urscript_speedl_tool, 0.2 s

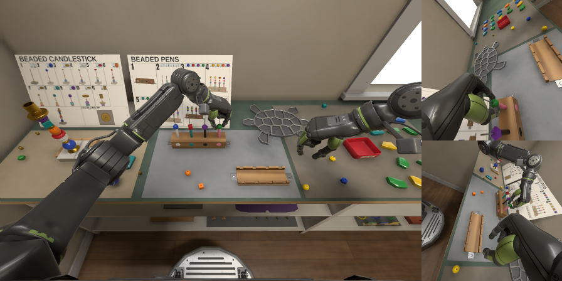R 277 394 280, -1 100 -2, -94 0 35, 12, tips 15 28 124, 15 66 126, 6 44 74, -10 40 66, -21 39 59. L 33 454 453, 0 100 1, -94 1 -35, 8, tips 15 -30 124, 15 -62 126, 6 -44 64, -10 -42 57, -22 -41 52. Base. Head 0 50. Camera 564, 0 77 64, 100 0 0

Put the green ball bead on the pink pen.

speedl(in_tool([0.000, 0.000, 0.000, 0.00, 0.00, 0.00]), a=5) # right
rq_move(223) # right
set_thumb([0.000, 0.000, 0.000]) # right
set_index([0.000, 0.000, 0.000]) # right
set_middle([0.000, 0.000, 0.000]) # right
set_ring([0.000, 0.000, 0.000]) # right
set_little([0.000, 0.000, 0.000]) # right
speedl(in_tool([0.000, 0.000, 0.000, 0.00, 0.00, -0.02]), a=5) # left
rq_move(227) # left
set_thumb([-0.002, 0.027, 0.003]) # left
set_index([0.000, -0.029, 0.003]) # left
set_middle([0.000, 0.000, 0.000]) # left
set_ring([0.000, 0.000, 0.000]) # left
set_little([0.000, 0.000, 0.000]) # left
set_base([0.000, 0.000, 0.00])
set_head([0.00, 0.00])
